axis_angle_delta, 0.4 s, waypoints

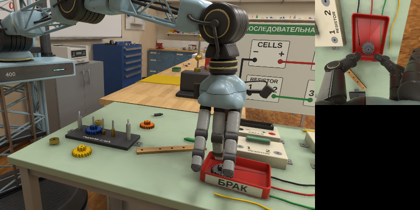R 1026 104 894, 8 3 -100, 31 -95 0, 36, tips 0 -30 176, 30 123 159, 0 28 178, -30 122 159. Camera 1235 -385 1148, -62 73 -29, 76 65 3

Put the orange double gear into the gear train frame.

position: -9.9 2.9 1.1; rotation: -0.11 0.20 0.97 23.1; gripper: 3.5; thumb: 0.0 0.0 0.0; index: 0.0 0.2 -0.2; middle: 0.0 0.0 0.0; ring: 0.0 0.4 -0.4
